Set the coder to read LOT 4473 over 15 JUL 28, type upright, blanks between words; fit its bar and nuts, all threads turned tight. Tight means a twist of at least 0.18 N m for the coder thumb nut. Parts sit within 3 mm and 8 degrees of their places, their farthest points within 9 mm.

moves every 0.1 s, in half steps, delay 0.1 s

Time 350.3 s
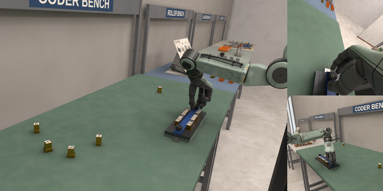C518 R572604548500600500574500568031t519531649i531581650m508581650r486549579e629545485

R503498497500424500500
R504498498500424500500
R502500499501424502500
R500502500501426502500
R500500500501432502500
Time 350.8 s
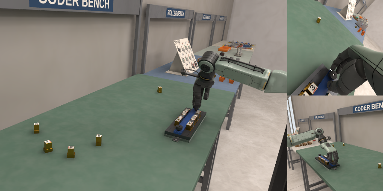C518 R572604548501600499514501599032t520530649i531581650m508582650r486549580e647549476

R503498501501438502500
R503500501501442502500
R502500499501446502500
R500500500501448502500
R501500502501450502500
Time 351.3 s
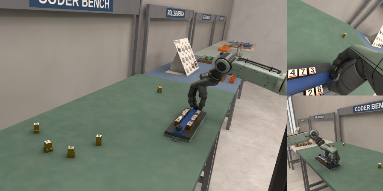C518 R572604548501600500456501590032t520530649i531581650m508582650r486549580e657549470

R501500502501450502500
R502500499501450502500
R501500502500450500500
R501500502500450500500
R501500502498450501500
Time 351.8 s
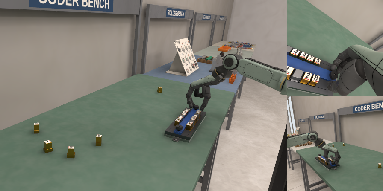C518 R572604548501600501419500558032t520530649i531581650m508582650r486549580e656549470

R502500499498446501500
R501498502500442500500
R501500502500438500500
R501500502499432498500
R501500502499426498500
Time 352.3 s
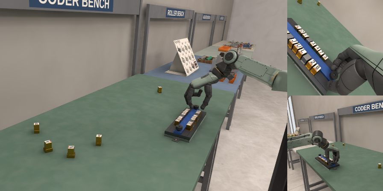C518 R572604548500600501400499509032t520530649i531581650m508582650r486549580e650549478

R501500502499422498500
R499500503499422498500
R498500501499422498500
R500500500499424498500
R500500500499424498500
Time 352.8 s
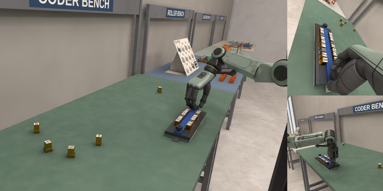C518 R572604548499600501425500434032t520530649i531581650m508582650r486549580e636544501

R500500500499430498500
R500500500499458498500
R500500500
hold
hold
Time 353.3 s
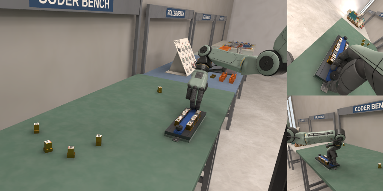C518 R572604549499600500457500410032t520530649i531581650m508582650r486549580e630540508

hold
Rt500501500
Rt500504500i500497500m500496500
Rt500505500i500495500m500495500
Rt500505500m500495500
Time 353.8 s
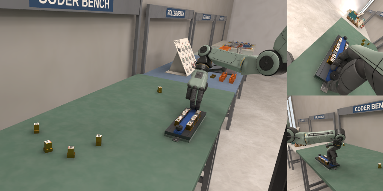C518 R572604549499600500457500410030t520532649i531581650m508581650r486549580e630540508

Rt500501500i500499500m500499500
Rt500505499i499498500m500498499r500500499
Rt501510497i499496499m500495498r500500496
Rt500507498i499497499m500496499
Rt500507498i500497499m499496499r500500496
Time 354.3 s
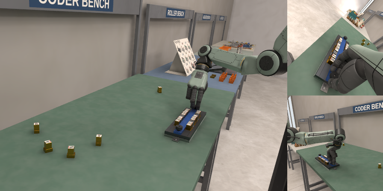C518 R572604549500600500457500410019t520538648i530576650m509577649r486549577e630540508

Rt500508498i500496499m499495498r500500497
Rt501510497i500495499m500494498r500500497
R500498500t501511497m500494498r500501497
Rt501512497m500494498r500501497
R500498500500518500500r500501497
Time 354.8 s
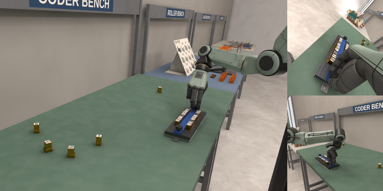C518 R572604549500600500457500410018t520538648i531575649m508576649r486549572e630540508

R502498499500544500500t501511497r500501497
R501498497500560500500t501510498r500501497
R500500500500566500500t502508498i499497499r500501498
R500500500501568502500i499499500r500501499
R500500500501566502500
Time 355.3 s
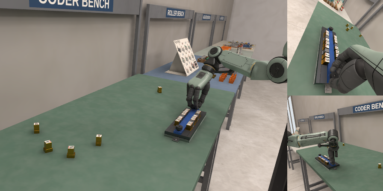C518 R572604548500600500420500440017t518539648i531573649m508578650r486551568e637544499

R500500500500566500500t504507498
R502500499502566499500i499497499
R500500500503566501500
R501502497500566500500
R502500499500566500500
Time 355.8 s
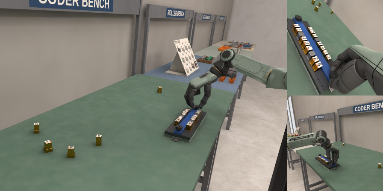C518 R572604548500600500400500499018t518538648i530575650m508577650r486551568e647549483

R502500499502562499500t504508498
R502502499502558499500t504510498i499496499m499492497
R503502501503556501500
R501500502502552499500
R502500504502550499500t506508498i499497499m500493498
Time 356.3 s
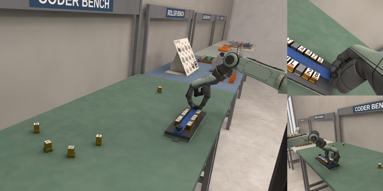C518 R572604547500600500417500556016t520540648i531573649m508578650r486551568e656549470

R504502505502552499500t502506498i499499499m500493498
R504502505500550500500t502505498m500494498
R503502501499550498500t501505499
R502502499501552497500
R502502499501554497500t502509498i499494499m500494498
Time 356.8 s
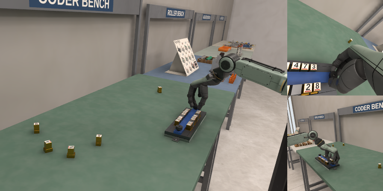C518 R572604548500600500448500586017t520539648i531575649m508576650r486551568e658549469

R503502501499556498500
R503502501499558498500t505509498i499495499
R502502499499562498500t505507498i498496498m500496498
R500502500500566500500t505506499i498496499m500497499
R496502502500568500500t505505499i498496499m500499500
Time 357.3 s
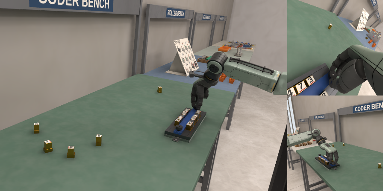C518 R572604548500600500508500600017t518538648i531576650m508573649r486552568e649549475

R498502501499568498500t506507498
R500502500497566499500t504506499
R500500500497566499500m500499500
R498500501499566498500
R495500502499558498500t503504499i500497499
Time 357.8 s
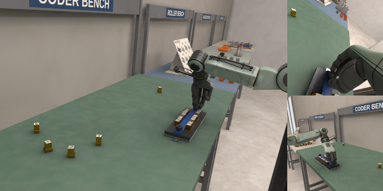C518 R572604548500600500561500579018t518537649i530576650m508573649r486552568e636547481

R495500504499532498500t502501500i500499500m500501500
Rt501500500i500501500
R501500502498500501500m500501500
R500500500t500500499i500502500m500502500
R500500500t500500499m500502500
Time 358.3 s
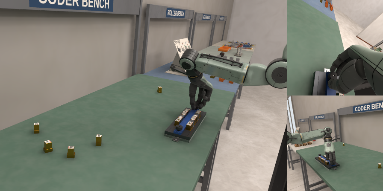C518 R572604548500600500576500565021t518535649i530577650m508574649r486552568e627545486

Rt500497500i500504500m500504500
Rt501495500i500504500m500506500r500498504
Rr500497507
Rt501498500r500497508
Rr500499507
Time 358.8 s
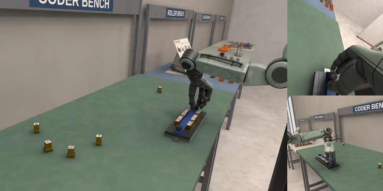C518 R572604548500600500576500565031t519530648i530581650m508581649r486549573e627545486

Rr500500505
R500500500500492500500
R500500500500462500500
R501500497500434500500r500500501
R503500497500424500500
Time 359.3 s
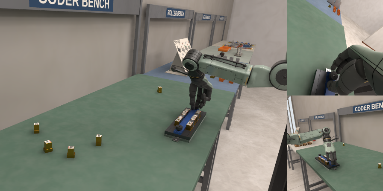C518 R571604548501600499562500579032t520530648i530581650m508581649r486548579e631546484

R504498498501422502500
R502500499501424502500
R500500500501426502500
R500500500501432502500
R502500499501436502500
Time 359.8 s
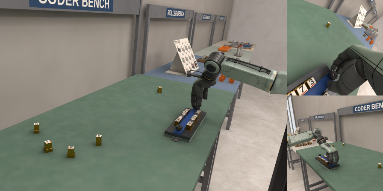C518 R572604548501600499495501600032t520530648i530581650m508581649r486548580e650549475

R503500501501440502500
R503500501501446502500
R501498502501448502500
R500500500501450502500
R502500499501452502500
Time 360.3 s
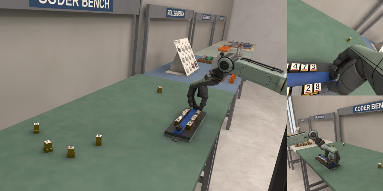C518 R572604548501600500443500582032t520530648i530581650m508581649r486548580e657549469

R503500501500450500500
R501500502500450500500
R501500502500450500500
R501500502500448500500
R500500500498446501500
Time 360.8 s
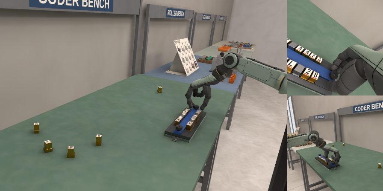C518 R572604548501600501412500547032t520530648i530581650m508581649r486548580e656549470

R500500500498442501500
R503500501500438500500
R501500502500432500500
R501500502499428498500
R501500502499424498500
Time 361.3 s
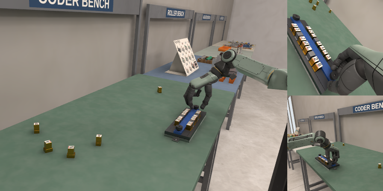C518 R572604548499600501401499489032t520530648i530581650m508581649r486548580e648549481

R501500502499422498500
R499500503499422498500
R498500501499424498500
R500500500499424498500
R500500500499428498500
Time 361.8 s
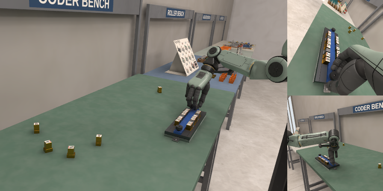C518 R572604549499600501434500425032t520530648i530581650m508581649r486548580e636544500

R500500500499454498500
R500500500
hold
hold
hold
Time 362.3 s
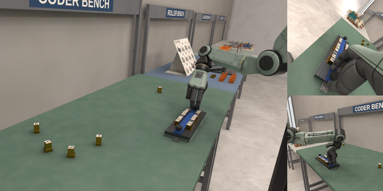C518 R572604549499600500457500410032t520530648i530581650m508581649r486548580e630540508

hold
Rt500503500i500497500m500498500
Rt500505500i500495500m500496500
Ri500495500
Rt500504500i500496500m500496500
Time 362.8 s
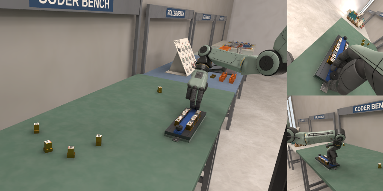C518 R572604549499600500457500410025t520534648i530578650m508579649r486548580e630540508

Rt500501500i500499500m500500501
Rt500506498i500497499m500498499r500500498
Rt501513496i499494498m500495498r500500496
Rt501514496i499493498m500494497
Rr500500496
Rt501513497i499492498m499493498r500500497
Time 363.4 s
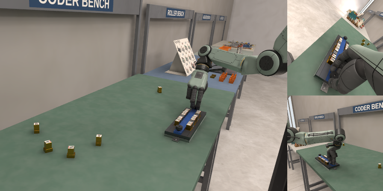C518 R572604549499600500457500410018t520538648i530575650m508576649r486548576e630540508

Rt501514496r500500497
R500498500t501515496r500501497
R500498500500514500500i499492498m500493498r500501497
R500498500500542500500
R501498497500560500500t501513497i499493498r500501497
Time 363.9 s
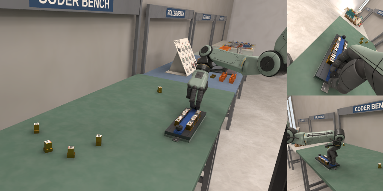C518 R572604549500600500449500414017t519538648i531574650m508576650r486549571e630540507

R502498499500566500500t502511497i499494498m500494497
R500500500500568500500t504508498i499497499m500495498r500501498
R499500503502566499500t505506499i499499500m500495498r500502498
R499500503503566501500t505505499i499500500
R500500500501566502500t505504499m499494498
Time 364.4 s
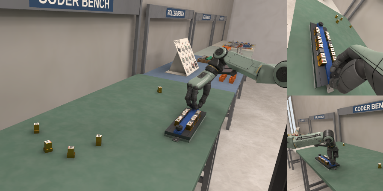C518 R572604548501600500406501466017t517539648i531573650m509578650r486552567e643547490

R498500501501566502500t505503499m499496498
R498500505502568499500t501502499m500495498r500499501
R500500504502566499500t500504499i500498499m500493498
R503502501503562501500t500508498i499496499m500492498
R502502499503558501500t501511497i499494498m499492497
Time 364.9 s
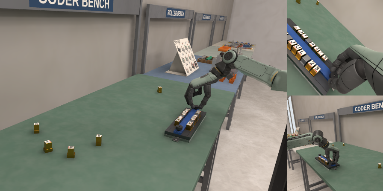C518 R572604548500600500403500522017t520538648i531574650m508576649r486551568e651549477

R502500499502556499500m499494497r500501500
R503502501500552500500t504509498i499496499
R502502504500550500500t506508498
R502500505501550497500m500492497
R505500507501552497500
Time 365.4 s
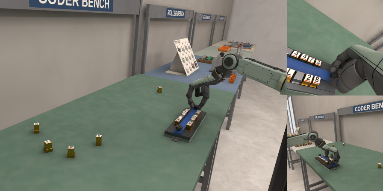C518 R571604547500600500425500567016t520540648i531572649m508578649r486552568e657549469

R506502504502552499500t502508498m500492498
R504502500502550499500m500493498
R503502501499552498500m500495499
R503502501498556496500t503507499
R504502500498560496500t505507499m500496499
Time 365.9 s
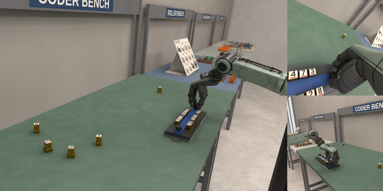C518 R571604548499600500466500594017t517538648i531573650m508576650r486552568e657549470

R505504502499564498500t507506499i498498499
R507504501498566496500t505505499i499499500m500496499
R504502498498566496500t501503499m500498499r500499501
R502502499499568498500r500498503
R500502500499568498500t500502499i499498499m500500499r500498504
